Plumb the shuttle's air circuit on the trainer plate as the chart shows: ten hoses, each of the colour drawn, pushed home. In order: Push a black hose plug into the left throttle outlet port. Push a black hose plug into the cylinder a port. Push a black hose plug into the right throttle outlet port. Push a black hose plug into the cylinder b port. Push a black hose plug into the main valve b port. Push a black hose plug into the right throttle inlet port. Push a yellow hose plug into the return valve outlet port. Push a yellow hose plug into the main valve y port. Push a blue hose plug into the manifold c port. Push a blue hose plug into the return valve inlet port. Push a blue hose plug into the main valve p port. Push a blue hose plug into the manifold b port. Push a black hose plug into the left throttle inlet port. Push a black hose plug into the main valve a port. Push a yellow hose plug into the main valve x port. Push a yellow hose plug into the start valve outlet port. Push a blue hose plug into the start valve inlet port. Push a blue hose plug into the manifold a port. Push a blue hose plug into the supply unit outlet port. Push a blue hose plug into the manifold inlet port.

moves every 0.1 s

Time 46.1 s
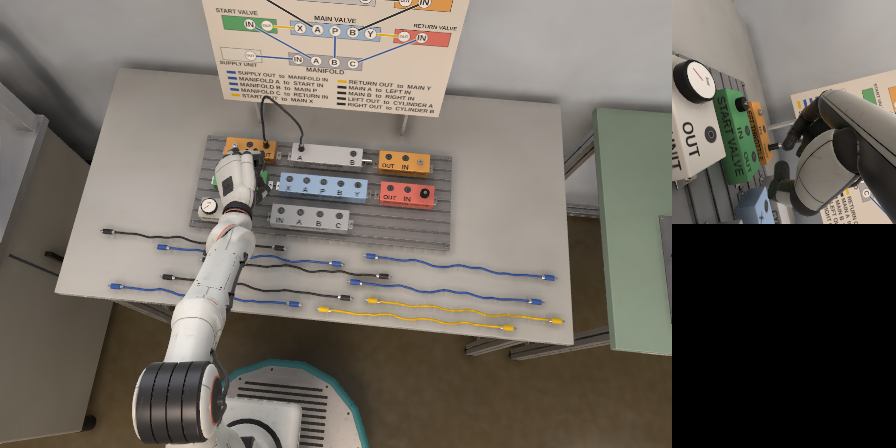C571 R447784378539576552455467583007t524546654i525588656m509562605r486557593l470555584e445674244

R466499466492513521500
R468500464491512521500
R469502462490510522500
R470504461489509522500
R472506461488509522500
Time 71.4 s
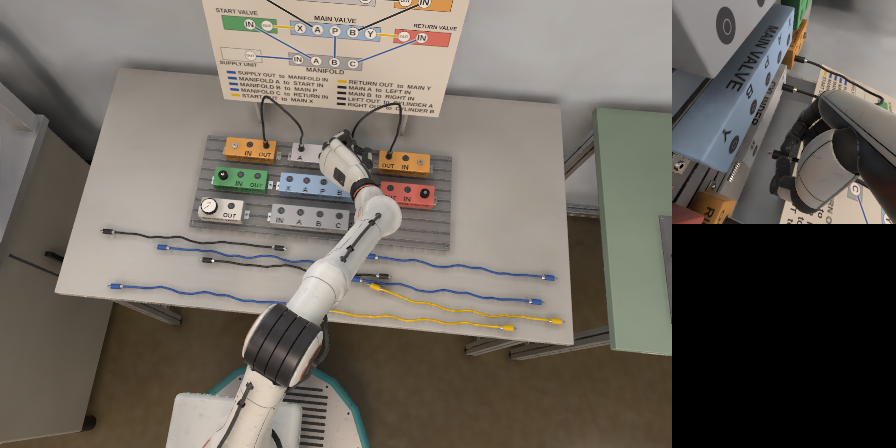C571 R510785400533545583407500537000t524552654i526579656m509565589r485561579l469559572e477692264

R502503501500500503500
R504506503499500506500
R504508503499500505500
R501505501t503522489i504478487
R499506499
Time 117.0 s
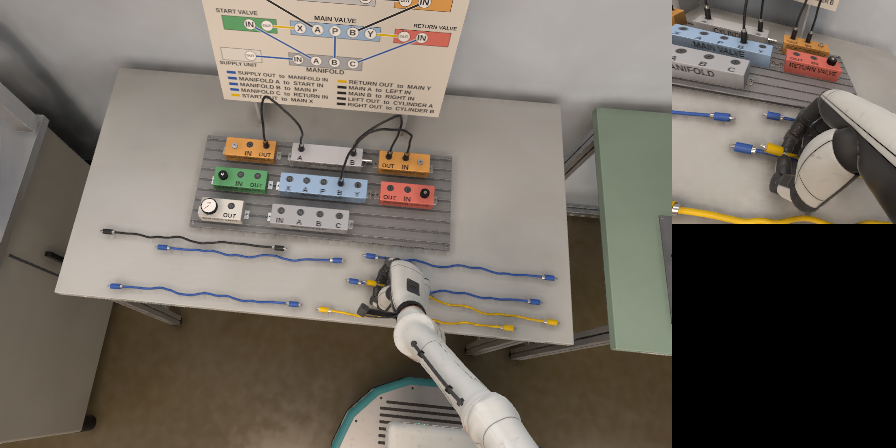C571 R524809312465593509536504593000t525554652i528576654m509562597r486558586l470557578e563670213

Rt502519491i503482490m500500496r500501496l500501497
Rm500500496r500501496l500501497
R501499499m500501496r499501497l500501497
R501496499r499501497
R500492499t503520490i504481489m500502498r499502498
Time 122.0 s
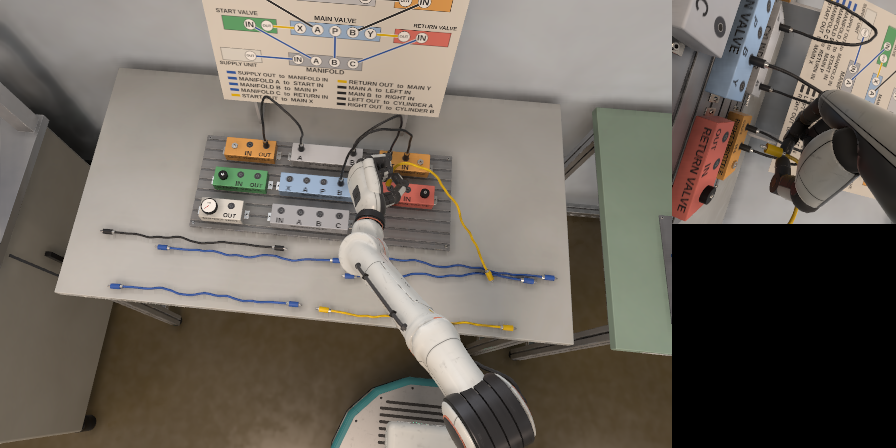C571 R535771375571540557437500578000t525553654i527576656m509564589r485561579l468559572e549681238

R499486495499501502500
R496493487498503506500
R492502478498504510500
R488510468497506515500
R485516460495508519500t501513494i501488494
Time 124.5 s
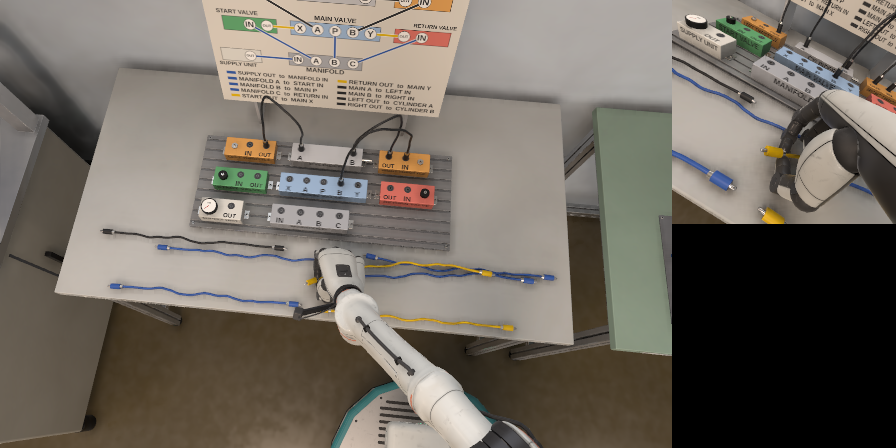C571 R488808316475597500500500600000t525554654i529575655m509565587r486562578l468560571e551674222

R501499500m500500501l501500500
Rr500499501l501499501
hold
hold
Rt501508496i501494497m500499502r500499502l501499502
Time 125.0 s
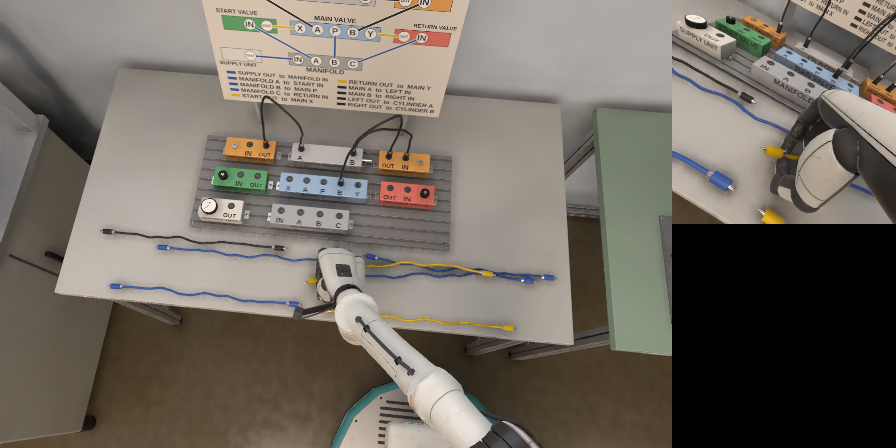C571 R488808316475597501500500600000t524553654i527575655m509565588r486561579l468559572e551674222

Rt501501498i500503499m500497509l501498505
Rt500495500i498511501m500499510r500497507l502497510
Rt500493501i498512502m500499509r500497512l501498506
Rt500493501i498510501
Ri499504500m500500503r500499506l500500502
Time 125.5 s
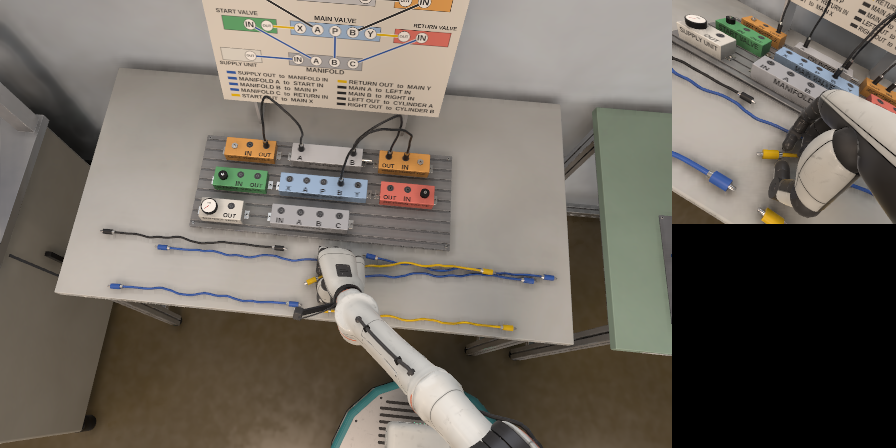C571 R488808316475597501500500600007t524546655i525588656m509562600r486557592l469556580e551674222

Ri500501500m499500503r500500503
Ri500499500m499500503l501500502
R501495499m500500503l501500502
R501490499t500501500m500500503l501500502
R501485499m500500503
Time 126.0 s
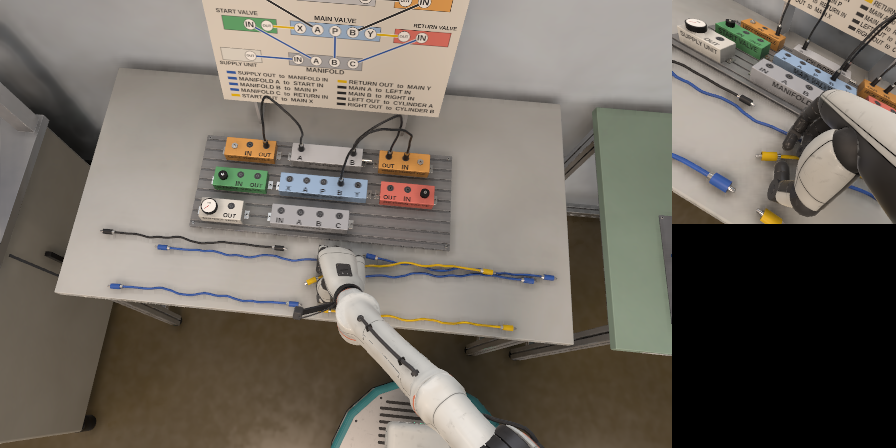C571 R488805316475597501500500600008t524546654i525588657m509562604r486557594l470556584e552674221

R501483500l500500501
R503485500500500502500
R507490499500500504500
R512493499500500506500
R515494500499500509500
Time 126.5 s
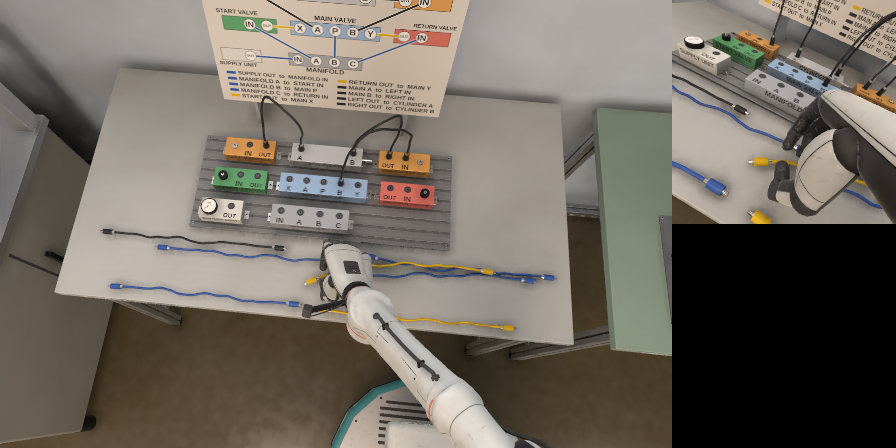C571 R491799316468595501501499600007t524546654i525588657m509561605r486557594l469556584e556672217

R515494501499500510500
R514496501498500509500
R512497499497500506500
R509498499496500504500
R506498499
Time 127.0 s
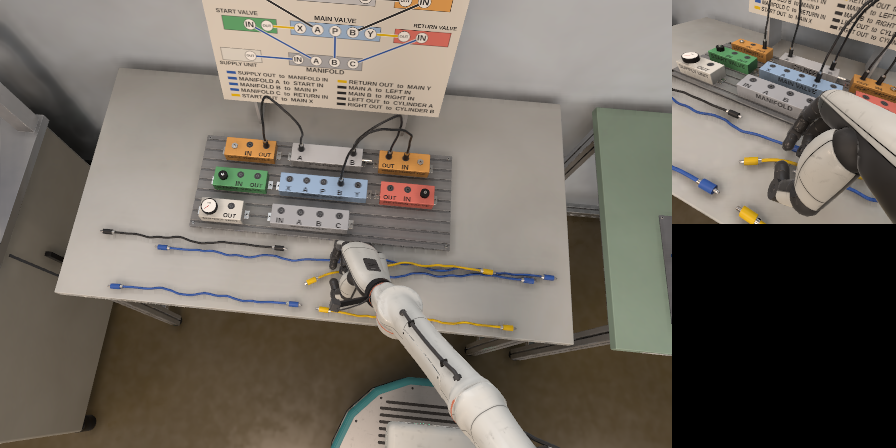C571 R496797316456590497500504600007t524546654i525588657m509561605r486557594l469556584e561671216

R503499499498500500500
hold
hold
R500500502500496499500
R499500504500491498500
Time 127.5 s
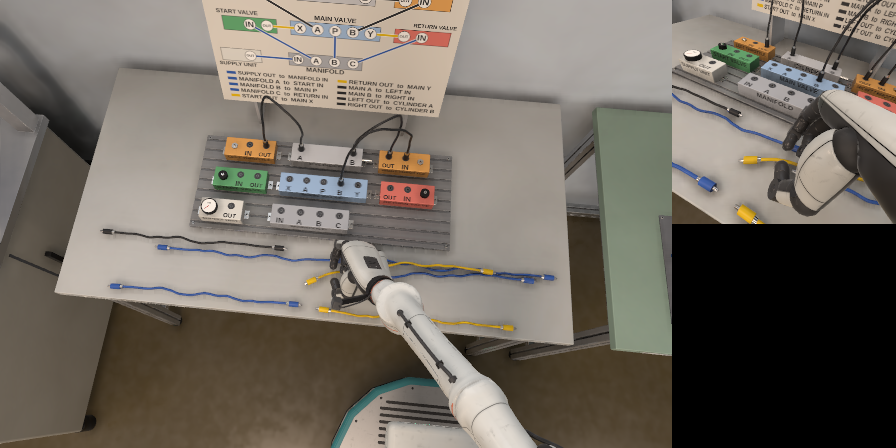C571 R496797317457590494496504600007t524546654i525588657m509561605r486557594l469556584e561671216

R498499507500487498500
R498498508501484498500
R498498508501483497500
R498498507501484496500
R498499505501488497500
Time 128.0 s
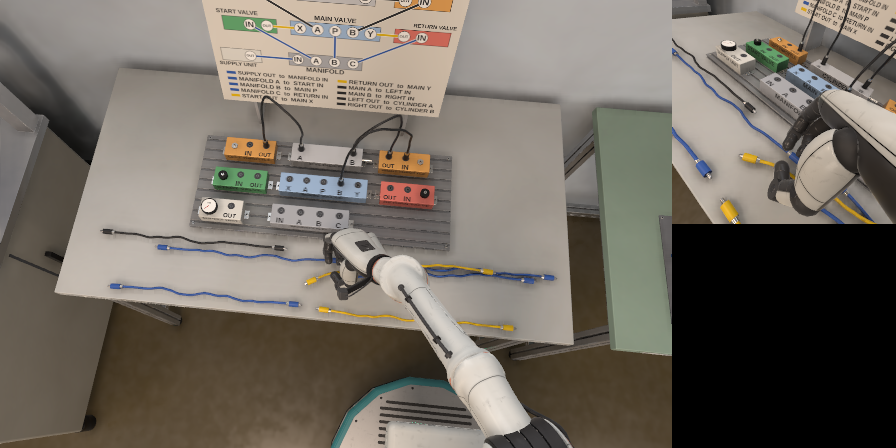C571 R495797320467593484468505594007t524546654i525588657m509561605r486557594l469556584e560673224

R499499503501491498500
R500498502500495499500
hold
hold
hold
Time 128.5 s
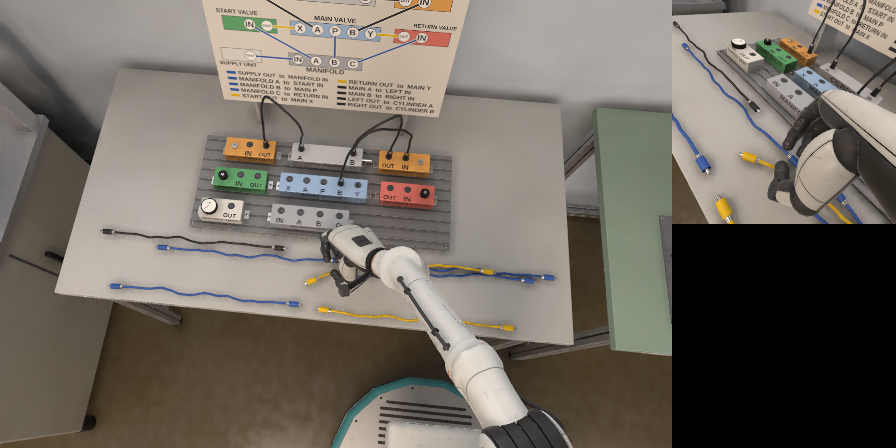C571 R495797321469593482462506592007t524546654i525588657m509561605r486557594l469556584e559674227

R491503494
R482508490
R478511488501499501500
R480511490501499501500
R487510493
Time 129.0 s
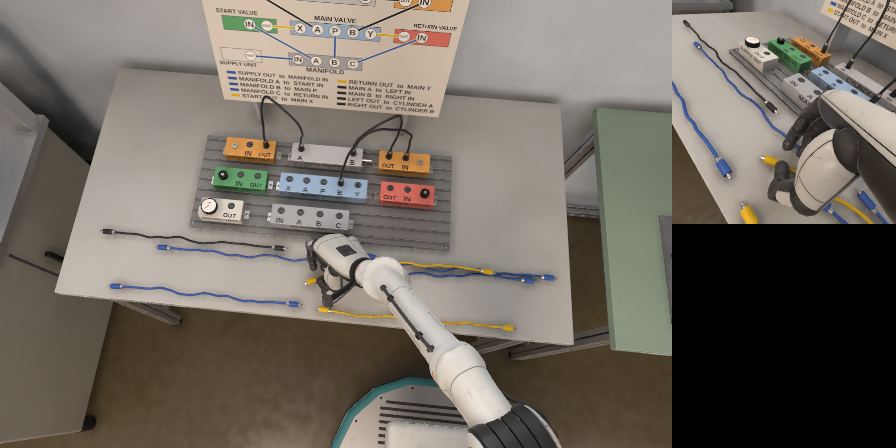C571 R485802317469593482461505592007t524546654i525588657m509561605r486557594l469556584e556675228

R493510495
R498510497
R500511498
R501511499
R501509499
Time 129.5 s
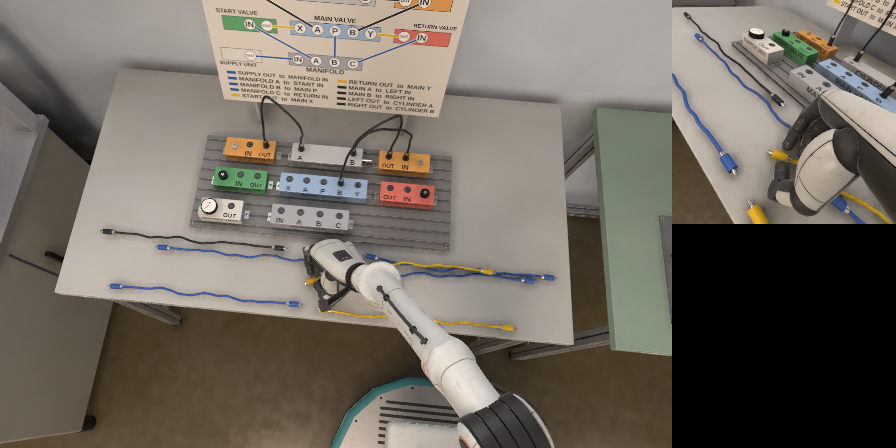C571 R484808316469593482461505592007t524546654i525588656m509561605r486557594l469556584e553677231

R501504499
hold
Rt500504500i500497501
hold
Ri500497501
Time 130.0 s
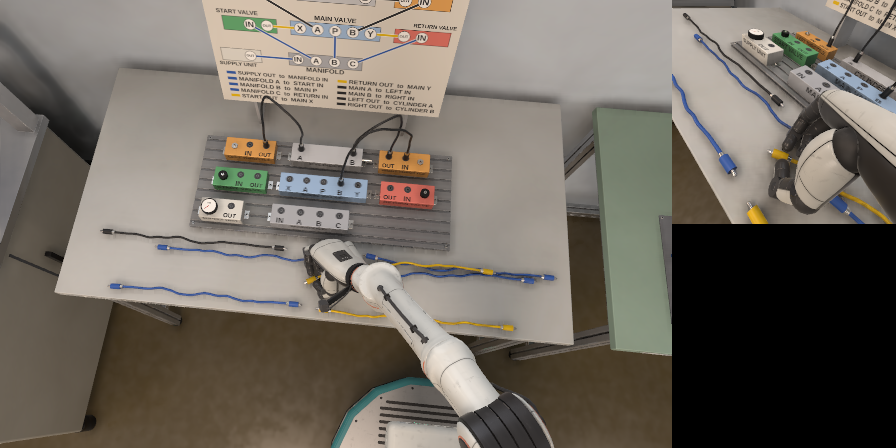C571 R484809316469593483461504592002t524549654i525585656m509561605r486557594l469556584e553677232

Rt500503500i500496501
hold
Rt500503500i500496501
Rt500502499i500498499r500500499
Rt501511495i502490495m500500496r500500496l501500497
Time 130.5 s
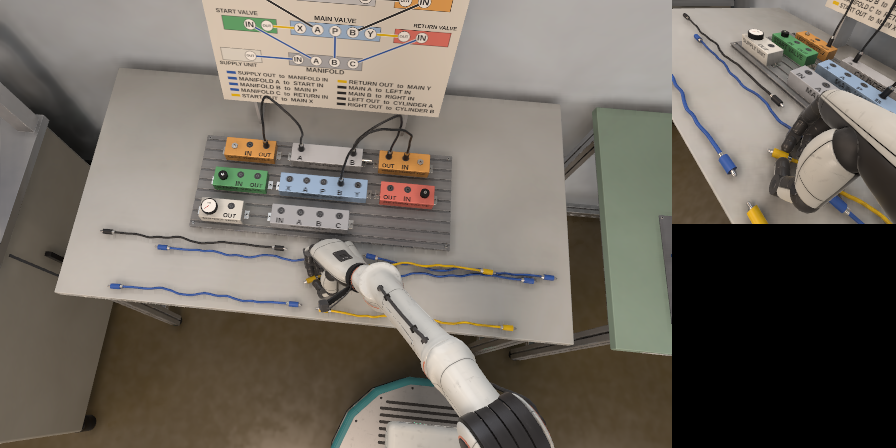C571 R484809316469593483461504592000t525552654i526582656m509561605r486557594l469556584e553677231

Rt503518490i504483490m500499495
Rt503520489i504481489r500500496l501501496
R501502498t503520490i503481490m500500495r500500496l501501496
Rm500500495r500500496
Rt503520490r500501496l500501497
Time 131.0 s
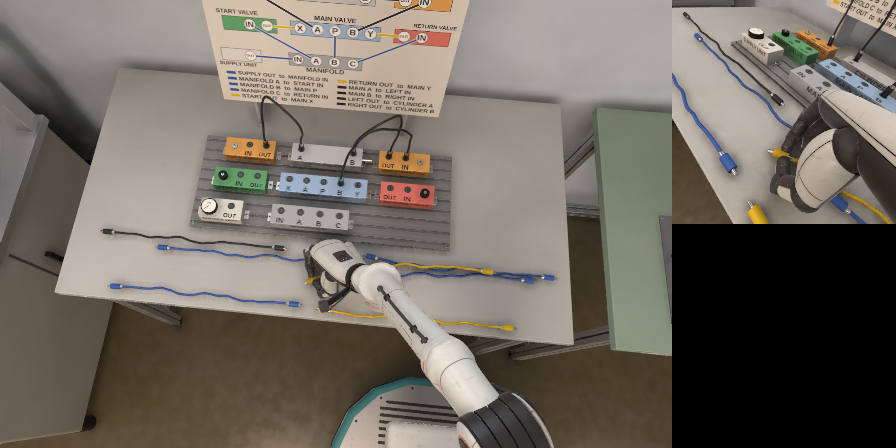C571 R484809316469593483461504592000t525553653i526580654m509561597r486557587l470557578e553677232

Rm500500496r500501496l500501497
Rm500500496r500501496l500501497
R501500498
R501495498m500501497r499501497l500501497
R501487499
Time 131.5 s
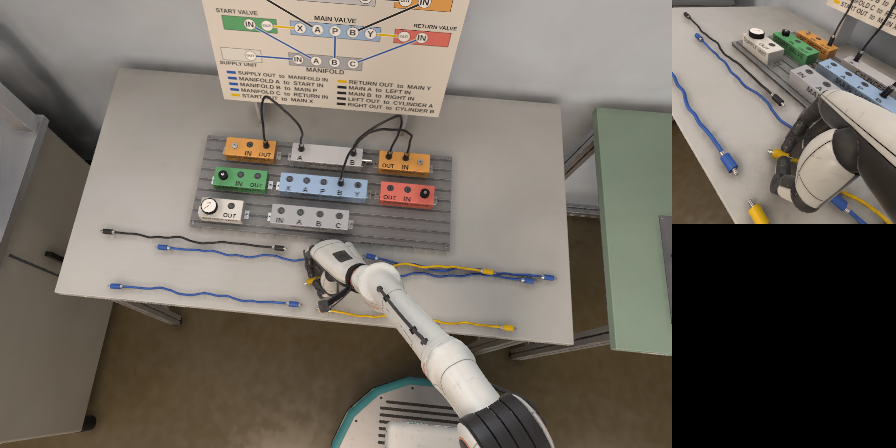C571 R484808316469593482461505592000t524553653i526580655m509561592r486558582l470558574e553677231

R501477500t503519490i504483490m500502498r499501497l500501498
R505472501504499498500t502515493i503486493m500502498r500502498
R511472503511499495500t502517491i503484491m500502498
R516473508517499491500t503519490i504482490r500502499
R520474513520498488500t503521489i504481489
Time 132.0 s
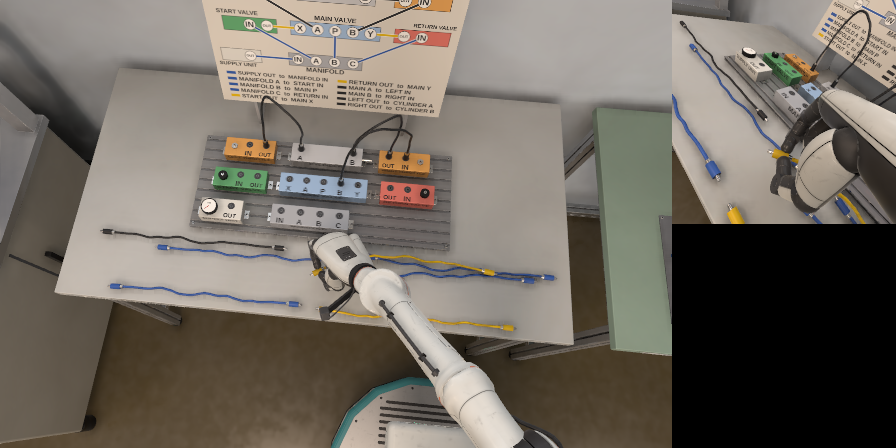C571 R489793320478598500460491591000t524553654i526580655m509564589r486561579l469559572e558672220

R523478519522498485500t503522489i504480489
R526484523522500483500
R527487527521500481500i504479488
R528491530519499479500
R528493533517498477500
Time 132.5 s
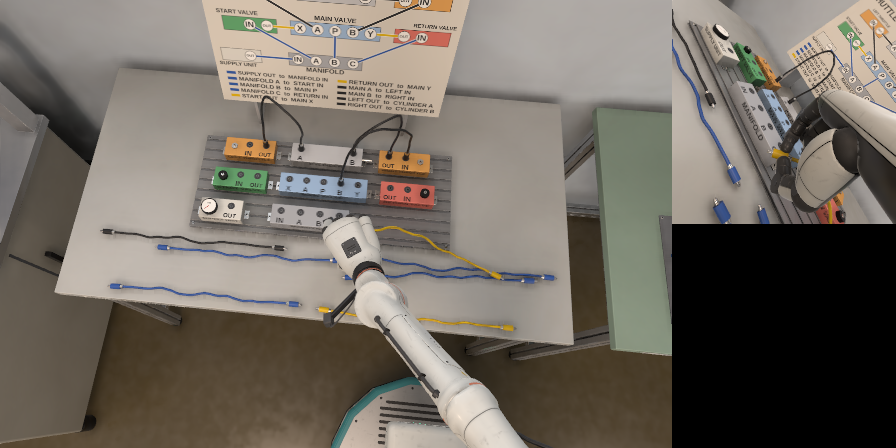C571 R505785336511592537451473583000t524554654i527580656m509564589r486561579l469559572e559671215

R528496534514498476500
R529498537513499475500
R529500538512499475500
R529501539511500474500
R528503540509500473500
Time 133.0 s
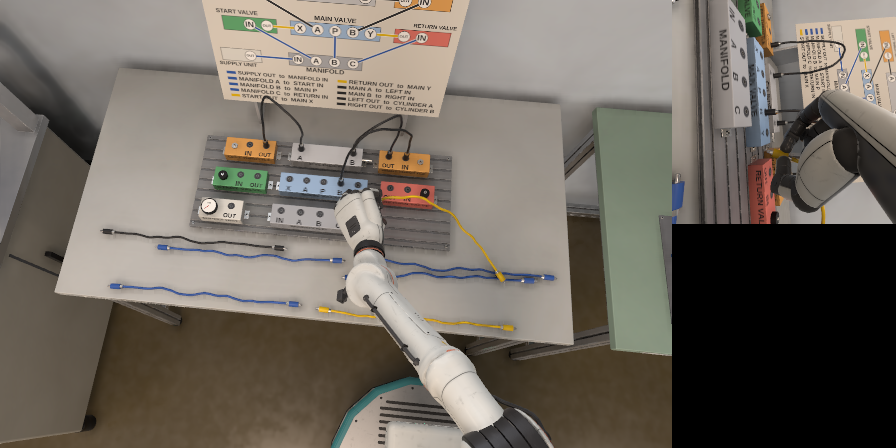C571 R521783355545572553439481577000t524554654i527580656m509564589r486561579l469559572e553675226

R527504539508501474500
R525505535507502477500
R521505529505502481500t504522488
R516504522504501485500
R510502514503500490500
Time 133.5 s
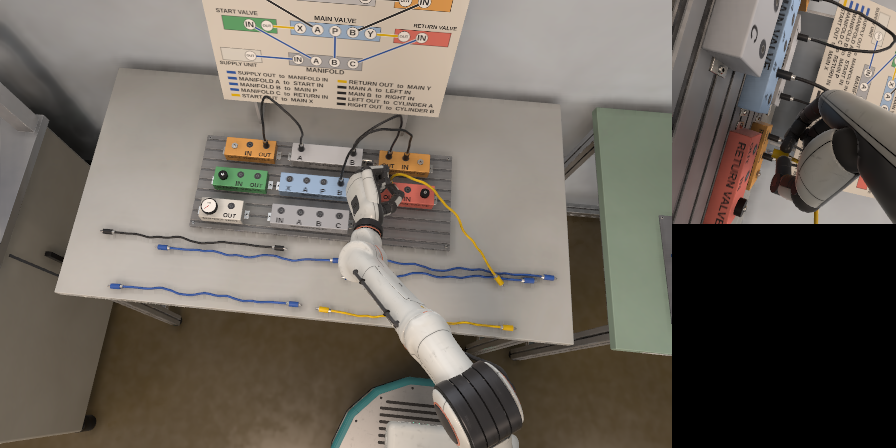C571 R535784374571542557438500578000t524554654i527580656m509564589r486561579l469559572e547685242

R505500505
hold
R501499499501500500500t504518490i503483490
Rt503514493i501487493m500501498r499502498l500501498
Rt503509495i501491495
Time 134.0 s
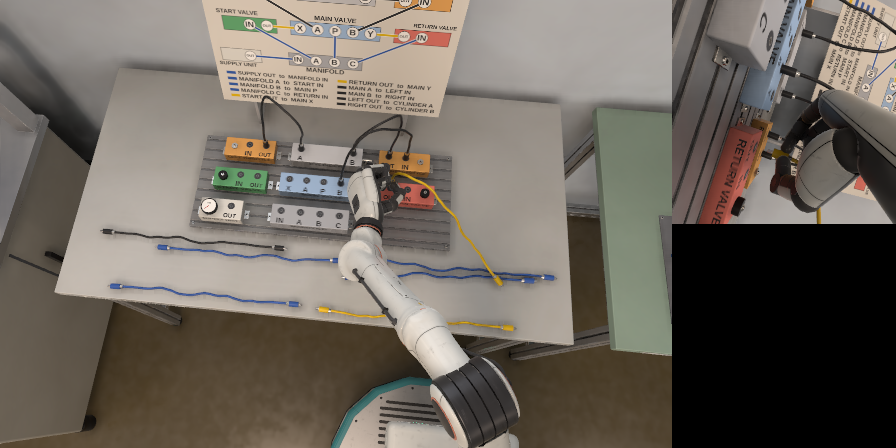C571 R536784375572540557438500578000t525553654i526580656m509565588r486562578l469560571e546686244

Rt502509496i502491496m500500499r500501499l500500499
Rm500499501l501499501
hold
hold
Rm500500501r499499501
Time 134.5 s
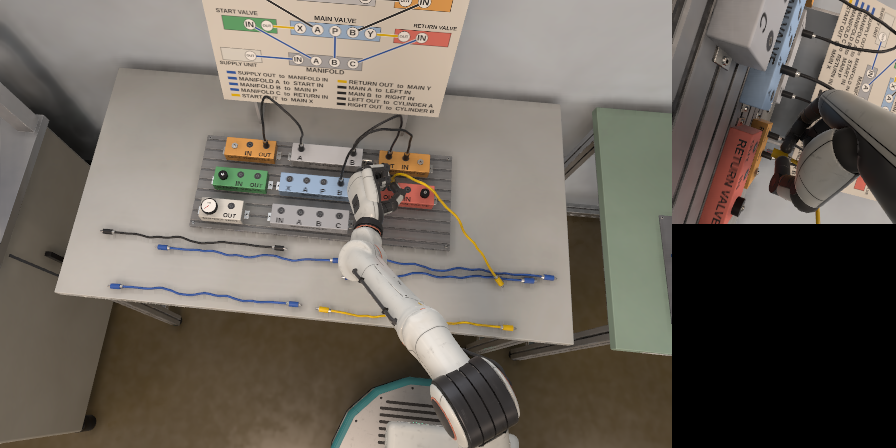C571 R536785375571540557438500578000t525553654i526580656m509564588r486562578l469560571e546686244

hold
hold
hold
hold
hold
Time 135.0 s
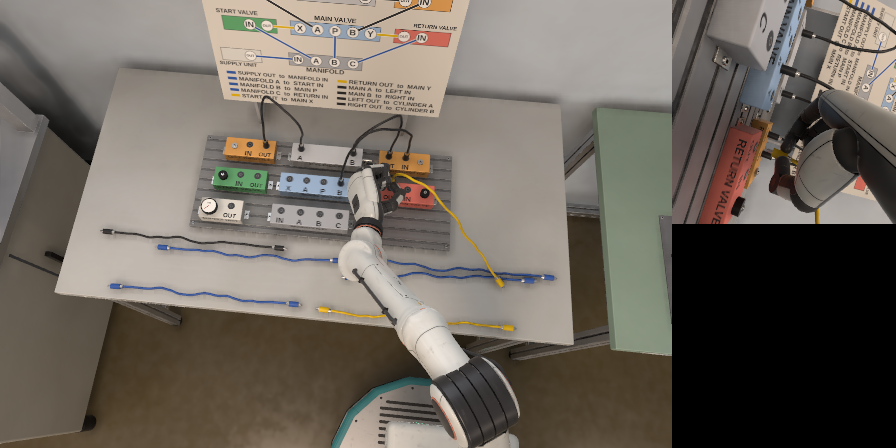C571 R536785375571540557438500578000t525553654i526580656m509564589r485561579l469559572e546686244

hold
hold
hold
hold
hold
